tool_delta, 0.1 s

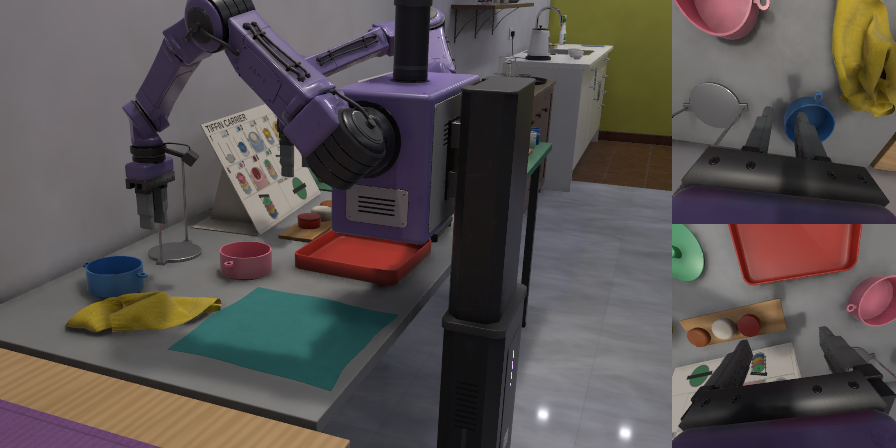R -84 392 1678, 0 100 0, -40 0 -92, 94. L -361 443 1418, 1 100 0, -39 0 -92, 33. Base. Camera 577, 0 30 95, 100 -1 0

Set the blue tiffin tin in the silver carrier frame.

R500500500 L461511531500499500495 B500500500
